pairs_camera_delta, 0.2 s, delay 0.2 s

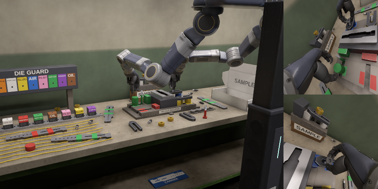R 199 -48 1659, 0 96 27, -21 -27 94, 21, tips 15 29 124, 24 65 125, 7 67 125, -10 43 56, -22 41 51. L -43 -26 1538, 0 96 27, -30 26 -92, 51, tips 15 -13 125, 24 -80 126, 6 -80 126, -10 -40 66, -22 -39 60. Base. Camera 518, 1 -96 -27

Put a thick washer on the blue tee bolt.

R: position x=+0 y=+5 z=+1 rotation rx=+0.0 ry=+0.0 rz=+0.1 grip=-14 thumb thumb_x=+1 thumb_y=+13 thumb_z=-3 index index_x=-1 index_y=-5 index_z=-1 middle middle_x=+0 middle_y=-7 middle_z=-2 ring ring_x=+0 ring_y=+0 ring_z=+0 little little_x=+0 little_y=+0 little_z=+0 | L: position x=+0 y=+0 z=+0 rotation rx=-0.1 ry=+0.0 rz=+0.1 thumb thumb_x=+0 thumb_y=+0 thumb_z=+0 index index_x=+0 index_y=+0 index_z=+0 middle middle_x=+0 middle_y=+0 middle_z=+0 ring ring_x=+0 ring_y=+0 ring_z=-1 little little_x=+0 little_y=+0 little_z=+0 | base forward=+0 left=+0 turn_left=+0.0
